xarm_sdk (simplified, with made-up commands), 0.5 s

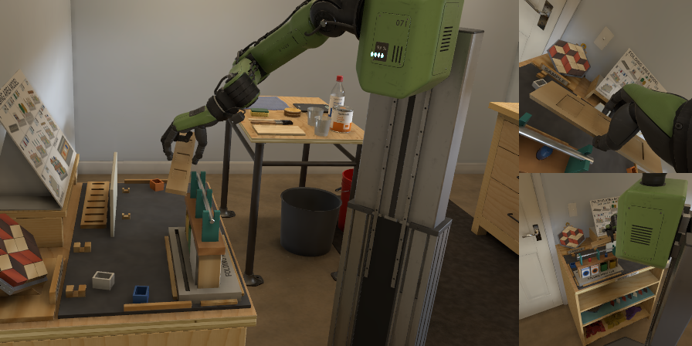R 324 -408 249, -2 -22 -98, 66 -73 15, 44, tips 17 16 125, 21 75 125, 3 75 126, -10 40 66. Base. Camera 1300 496 701, -77 -53 -34, -59 80 8
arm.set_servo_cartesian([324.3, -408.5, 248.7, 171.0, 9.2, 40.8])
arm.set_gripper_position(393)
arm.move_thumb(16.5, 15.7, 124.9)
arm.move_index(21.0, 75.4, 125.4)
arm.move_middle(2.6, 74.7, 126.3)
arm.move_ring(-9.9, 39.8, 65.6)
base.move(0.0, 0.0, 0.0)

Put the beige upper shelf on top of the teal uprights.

arm.set_servo_cartesian([367.7, -305.3, 249.9, 177.1, -2.3, 49.8])
arm.set_gripper_position(264)
arm.move_thumb(16.8, 21.6, 124.5)
arm.move_index(20.4, 73.0, 124.9)
arm.move_middle(2.8, 71.1, 125.5)
arm.move_ring(-9.9, 39.8, 64.9)
base.move(0.1, 0.0, 0.0)
